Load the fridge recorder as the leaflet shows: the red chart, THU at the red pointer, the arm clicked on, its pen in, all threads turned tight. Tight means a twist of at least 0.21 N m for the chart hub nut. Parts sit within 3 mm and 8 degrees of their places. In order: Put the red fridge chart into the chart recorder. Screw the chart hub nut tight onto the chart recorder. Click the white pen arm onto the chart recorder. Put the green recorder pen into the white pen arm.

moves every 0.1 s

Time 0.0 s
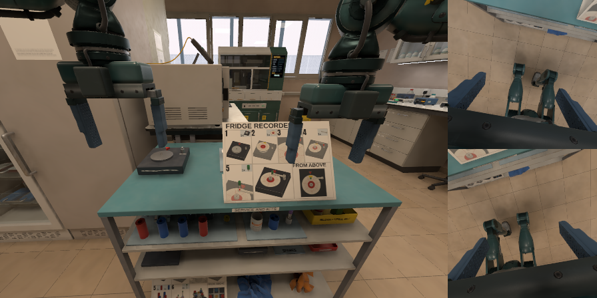C524 R546535314500600499600500502110e603492267 L458527314500600500600500502110e405488264

hold
B500499500
B501497501
B501494503
B502490504
B503487505
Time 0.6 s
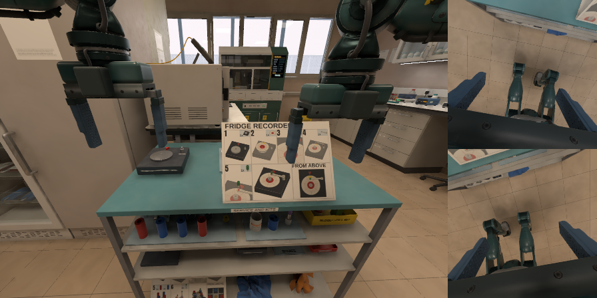C524 R546535314500600499600500502110e603492267 L458527314500600500600500502110e405488264

B503484507
B504481508
B504479509
B505476510
B506474511
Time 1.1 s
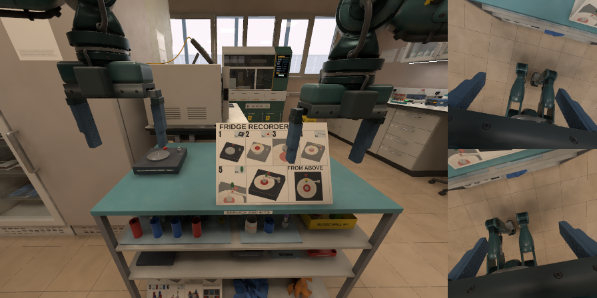C524 R546535314500600499600500502110e603492267 L458527314500600500600500502110e405488264

B506471512
B506469513
B507467514
B507466515
B508465515
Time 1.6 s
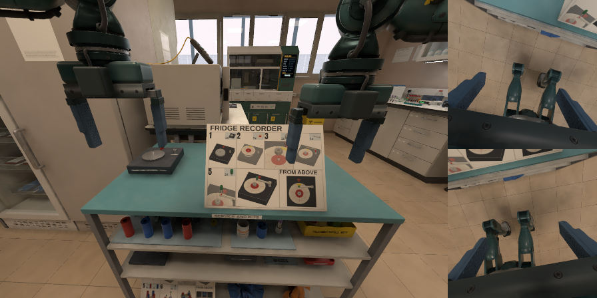C524 R546535314500600499600500502110e605492268 L457527314500600500600500502110e406488264

B508463515
B508462516
B508461516
B508461516
B508462516
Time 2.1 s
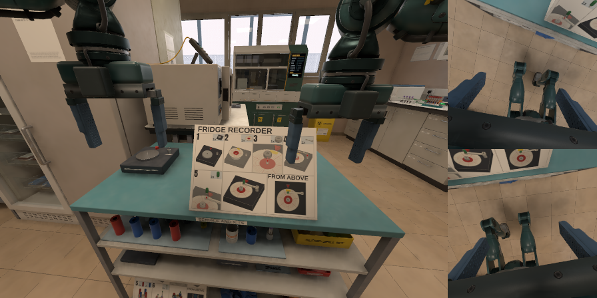C524 R546535314500600499600500502110e603492267 L457527314500600500600500502110e405488264

B509461517
B508462516
B508463516
B508463516
B508465515
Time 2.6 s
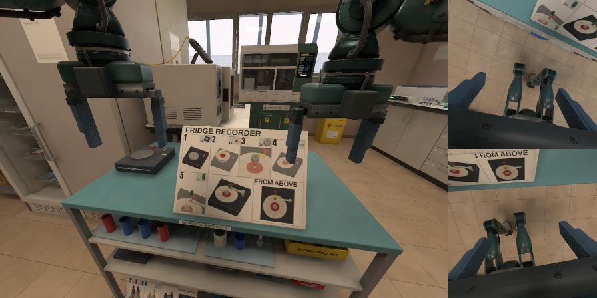C524 R546535314500600499600500502110e605492268 L457527314500600500600500502110e406488264

B507465514
B506467513
B506470513
B506472512
B506474511
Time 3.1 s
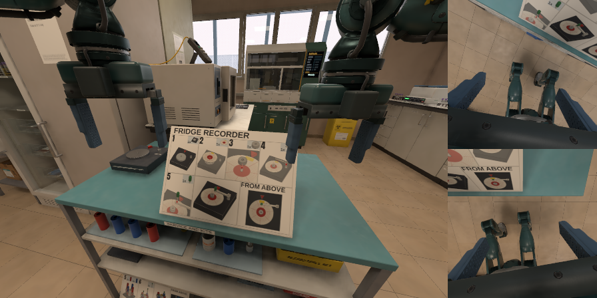C524 R546535314500600499600500502110e603492266 L457527314500600500600500502110e405488264

B505476510
B504479509
B504481508
B504484507
B503487505
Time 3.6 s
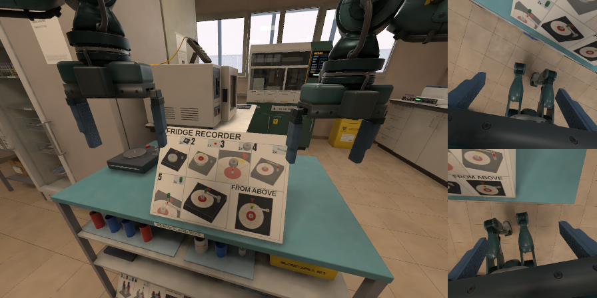C524 R546535314500600499600500502110e603492267 L457527314500600500600500502110e405488264

B502491504
B501494503
B500497502
hold
hold
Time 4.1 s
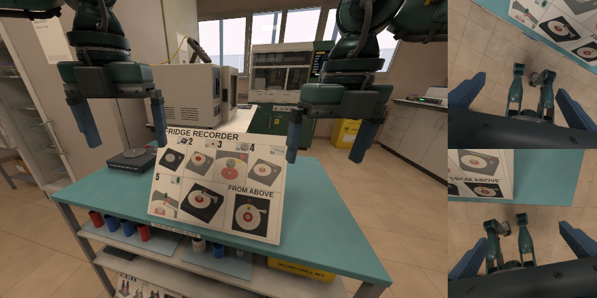C524 R546535314500600499600500502110e603492267 L457527314500600500600500502110e405488264

hold
hold
R501493501501504501500 L495500495
R503485502502509502500 L488500488
R509475507504518504500 L479500479
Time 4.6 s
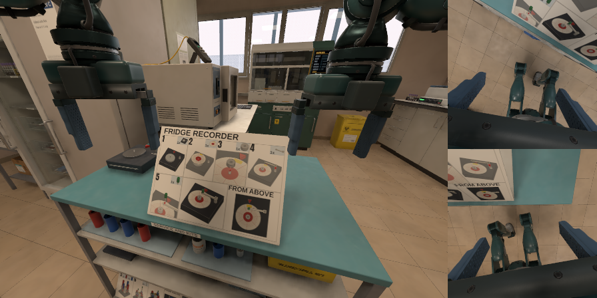C524 R547531315498600501600502492110e603492265 L454528311500600500600500502110e402489262

R518469514506528506496e508502493 L473500472e469516483
R529469523507538509500e512507494 L470499469e467520481
R537473533507545513497e514511496 L468500468e469522478
R539481538506547516500 L468500467e470526482
R538489543505549518497e512514503 L468500467
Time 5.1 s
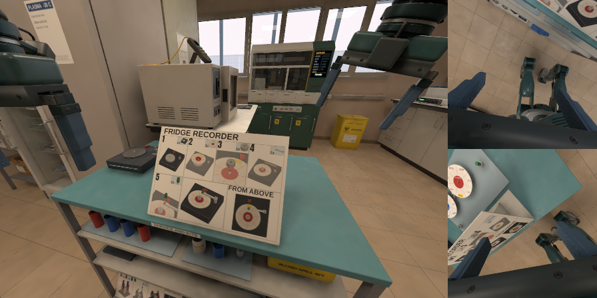C524 R565517331483597520562526426100e609496262 L437528293500600501600500502110e385500251

R531496544503548520500e510515507 L468500468
R525503545502546522497e508514508 L471500471e483517471
R519508546501545524500e506513509 L481500481e492506476
R513511545500542525500e504511509
R508509531500528517500
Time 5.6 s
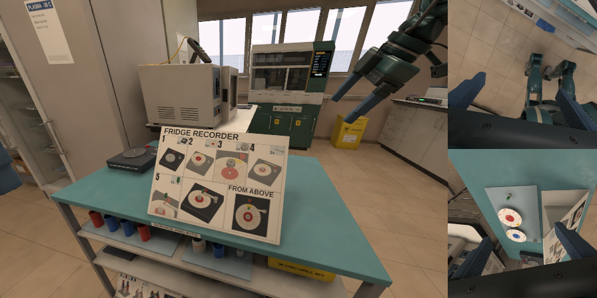C524 R576520355470586540474533409097e613503267 L427528283500600500600500501110e377508240

hold
hold
hold
R499501501500500500500
hold
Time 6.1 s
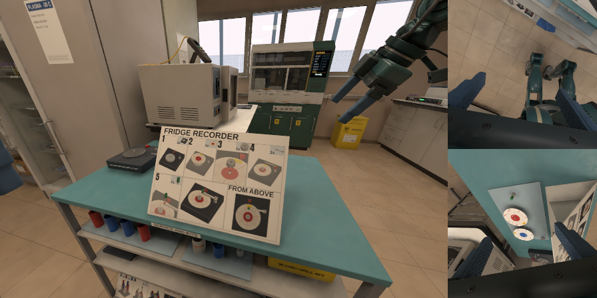C524 R576520356470586542470533411097e613503267 L427528283500600500600500501110e377507240

R500497501500501501500
R501492503500505504500
R503491511499511508500
R506494525498519514500
R508503538497525520496
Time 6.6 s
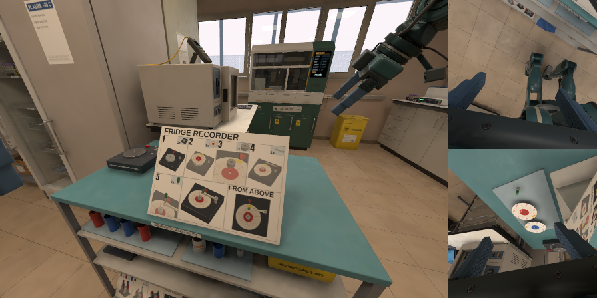C524 R578517364466581547446524419096e611503270 L427528283500600500600500501110e377507240

R507515547496529525500
R502526551495530528500
R496533551494529529500
R489537548494528529496e493517522
R482540542494527530500e495517517
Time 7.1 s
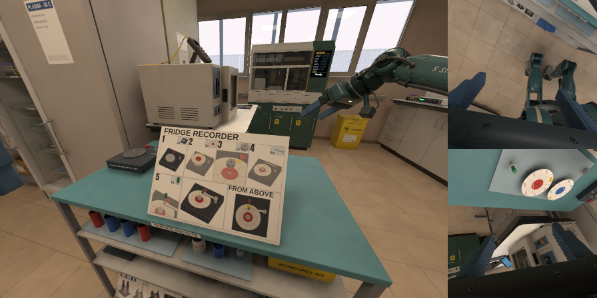C524 R576531388457569558412482455089e607511283 L427528283500600500600500501110e377508240

R476541536493525531500
R471543530492523530500
R466542525492521530496
R462543520492519530500
R459543515492517530500
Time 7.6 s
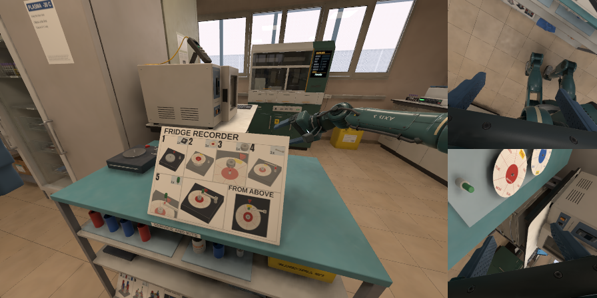C524 R558556404449550570431427502085e603522292 L427528283500600500600500501110e377508240

R457543510492516530500
R459540506492514528500
R464537502492511525500
R472533500493509522500
R485523500496506515500
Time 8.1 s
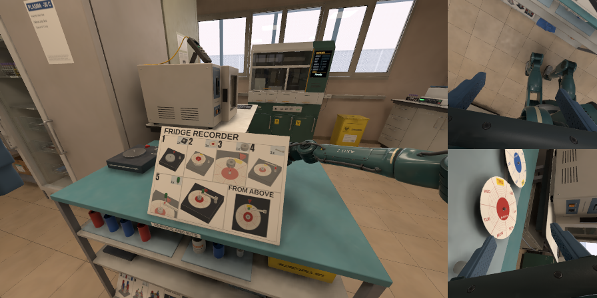C524 R540575407446537575472407525085e600535298 L427528283500600500600500501110e377508240

R494513499498503509500
R498505499
R500501500
hold
hold
R498505501
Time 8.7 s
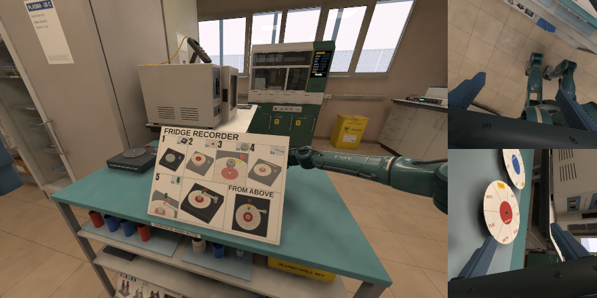C524 R539578406445534576480406528085e600540299 L427528283500600500600500501110e377508240

R496511502
R494519504499501500500
R492523506
R489519509
R490512512
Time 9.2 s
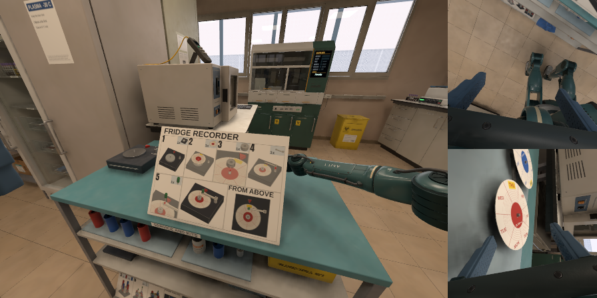C524 R535588409445535576480406529085e596547302 L427528283500600500600500501110e377508240

R491504511
R493501509500500500486
R496500505
R499501501500500500478
hold
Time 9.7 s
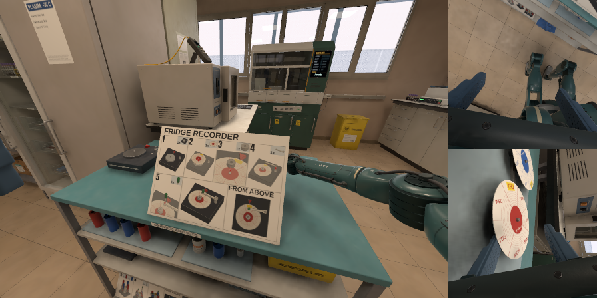C524 R532589413445535576480406529062e590550304 L427528283500600500600500501110e377508240

R501500499500500500480
R501500499
R501500500500500500480
R501501500
R501501499500500500481
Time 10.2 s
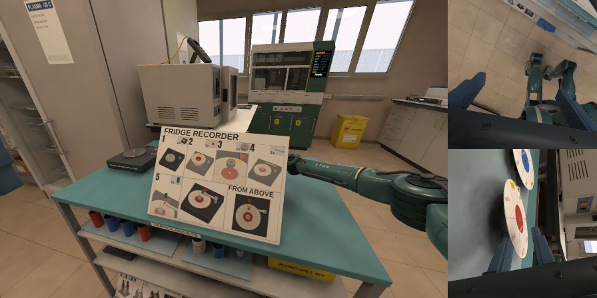C524 R532589413445535576480406529028e591550304 L427528283500600500600500501110e377508240

hold
R501500499500500500481
hold
R500501499
hold
